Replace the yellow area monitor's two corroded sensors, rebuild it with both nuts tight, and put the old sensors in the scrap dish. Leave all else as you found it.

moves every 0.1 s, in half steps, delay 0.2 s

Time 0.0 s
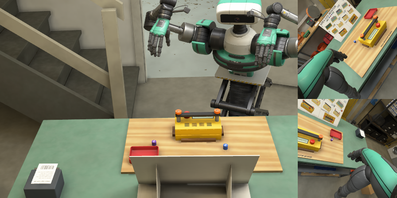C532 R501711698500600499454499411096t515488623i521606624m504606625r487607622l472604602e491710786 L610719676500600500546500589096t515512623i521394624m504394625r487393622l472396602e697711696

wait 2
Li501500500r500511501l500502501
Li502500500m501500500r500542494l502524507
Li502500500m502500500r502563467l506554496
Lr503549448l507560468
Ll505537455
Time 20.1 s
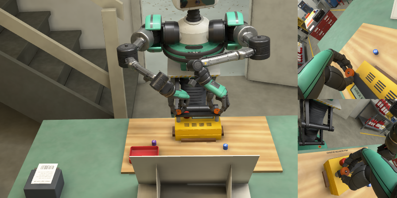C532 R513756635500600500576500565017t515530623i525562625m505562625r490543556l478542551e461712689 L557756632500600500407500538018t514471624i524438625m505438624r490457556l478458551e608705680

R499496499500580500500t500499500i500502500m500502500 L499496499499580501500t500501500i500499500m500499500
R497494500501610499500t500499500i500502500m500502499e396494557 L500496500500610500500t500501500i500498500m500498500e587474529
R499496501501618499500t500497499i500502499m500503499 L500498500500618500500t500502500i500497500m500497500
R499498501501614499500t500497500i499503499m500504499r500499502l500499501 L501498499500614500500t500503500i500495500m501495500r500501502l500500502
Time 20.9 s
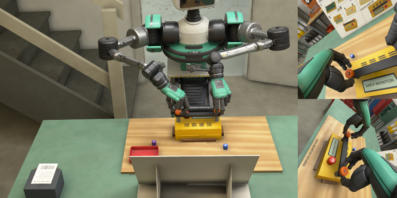C532 R513755635499600500589501454029t514525623i524569625m506569625r490541560l478540554e435704707 L556756632501600500501499600030t514476624i524432625m506431625r490459560l478459554e637701692

R501500501500586500500r500500502l500499504e510454504 L500500500501586501500t500499500r500502504
R503502503500590500500r500500502l500500502e526452492 L501500499501588501500l500500502
R501504501503592500500r500500502 L503502500501592501500r500500502
R500502500503594500500r500500502e553464468 L501498499500594503500r500499501e492524489
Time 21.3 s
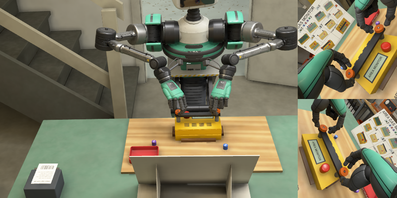C532 R513755635500600500542500409030t515525624i524570625m506570625r490541563l478539559e437695708 L556756633502600500562499578030t515476624i524431625m506431625r490461564l479461558e643706696

R500502500501594501500r500500502 L500500500501596504500r500499501
R500502500503598503500e578476454 L500500500503598503500
R500502500504608501500 L499500501501608501500
R500502500504618501500e601492452 L499500501501616501500e409514447
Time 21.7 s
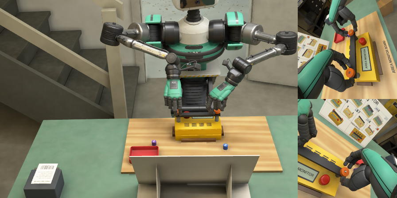C532 R513755635501600500473500404030t515525624i524570625m506570625r490541565l478539559e449689700 L556756633501600500598499520030t515476624i524431625m506431625r490460566l479461559e639711692

R501504501504620501500 L499504501503620500500
R503500503503606503500 L499500501501606501500
R501500504503562503500 L497498503503562500500
L499498504
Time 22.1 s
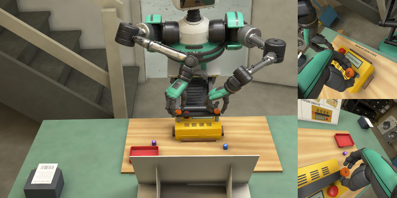C532 R513755634501600499410501456030t515525624i524570625m506570625r490541566l478539560e468690691 L556756632500600500580500440030t515476624i524431625m506431625r490460566l479461559e618714682

L501498504500502497500
R500498503500500500500
hold
R500500500 L499500499500500500500
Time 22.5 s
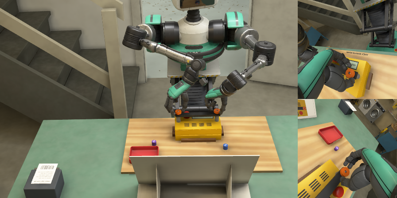C532 R513755635500600500404500472030t515525624i524570625m506570625r490541566l478539560e470691690 L556756633500600500568500427030t515476624i524431625m506431625r490460566l479461559e615714681

Rt500503500i500498500m500497500 Lt500497500i500504500m500503500
R500500500500498500500t500504500i500497500m500496500 L499500501t500495500i500505500m500504500
R499500499i500497500m500496500 L501502501500498500500i500505500m500504500
R499500499500498500500t500499500i500497500m500496500e503496500 Lt500501500i500504500m500504500
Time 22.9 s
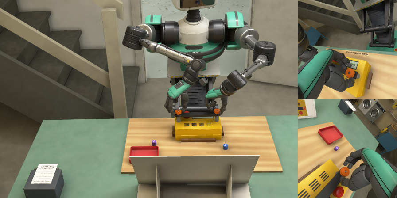C532 R513755635500600500404500472027t515526624i524569625m506568625r490541566l478539560e470691690 L556756633500600500568500427027t515474624i524433626m506432625r490460566l479461559e614714681

R499500499500484500500i500497500m500496500e493492504 L500500500500484500500t501498499i499502499m501500500
R499498499500440500500i500497500 L500500500499440499500t502487497i499506498m500504498r500500498l500500499e568496521
R500498500497400500500i500497500m500501500e419484534 L501500499499398499500t502478494i498509497m499507497r500500497l501500497
R500496503497382500500t500509499i499499500m500498499 L501498501500382500500t503478493i498511497m499508497
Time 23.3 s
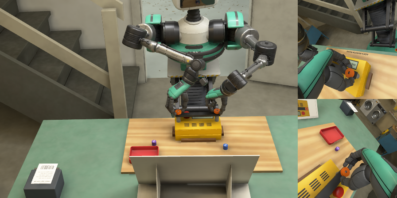C532 R512756634500600500408500462024t515525624i524565625m506563625r490541566l478539560e466689692 L556756632500600500576500435023t515473624i524436625m507435625r490460566l479461559e621713683

R500494503497382500500t501519495i499494498m500492497r500500497l501500497e406502547 L500496500499382501500t504477492i498513496m500509497r500500497l501499497
R497496500497392500500t502528490i498489496m500487494 L499496499499390501500t505476491i498515495m500510496r500500497
R497496497497400500500i498488496r500500497 L499496499499400501500t505475491r500500497l500500498
R497496497497406500500t501526491i498487496m499486495r500500497l501500498e437524539 L499498499499406501500r500500497l500500498e528462526
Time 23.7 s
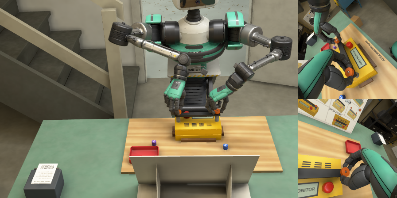C532 R513756635500600501467501406019t516529624i524563625m506563625r490541564l479539558e447689701 L557756633501600500599499513018t514470624i524436625m506437624r490460562l479460556e640710693

R497494497496410499500m499487495l501500498 L497498497499408501500l500500498
R497494497497412497500t500525491r500500497l500500498 L499496499499410501500r500499497l500499498
R497494497497414497500i498486495l500500498 L499496496499412501500
R499494496499416499500r500501497l500500498 L499496496500412500500
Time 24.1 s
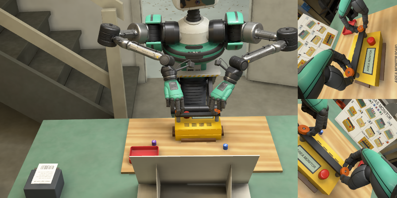C532 R513756635499600500535501406018t517530624i524563625m506562625r490541561l479539555e436696708 L556756633500600501568499573018t514470624i525437625m506438624r491460559l479460553e644703697

R499494496497414500500e499558484 L499496499500412500500t505474490r499499499l500499499
R499494496499408499500t499525491r500501498l500501498e510580473 L499496499499406499500
R497496497499404499500 L499498499500400497500
R497498497499394499500 L499498499501392499500t506475490r500498499l500500499
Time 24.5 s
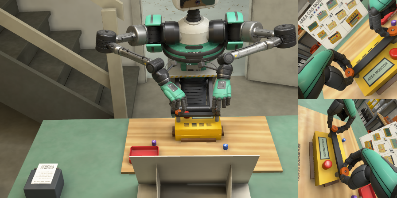C532 R513756635498600500585501447018t517530624i524563625m506562625r490541558l479539553e435708705 L556756633499600501510500599018t513470624i525438625m506437624r490459557l478458552e636699692

R497498500499386499500t498524491r499501499l500501499 L497498500501384499500
R500500500500382500500 L499498501501380499500e390488465
R500502500500382500500e614492439 L497500503503384497500e387462482
R500500500500418500500 L497498503503420497500e417462495
